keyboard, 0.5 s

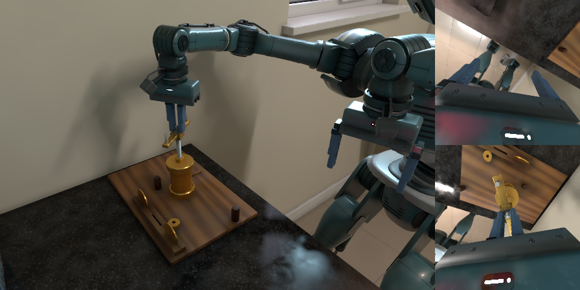R -103 364 679, -1 100 1, -95 -1 32, 14. L 266 338 451, 0 100 0, -79 0 61, 110. Base. Camera 586, 0 52 85, 100 1 0

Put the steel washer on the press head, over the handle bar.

R> f1 e1 z10
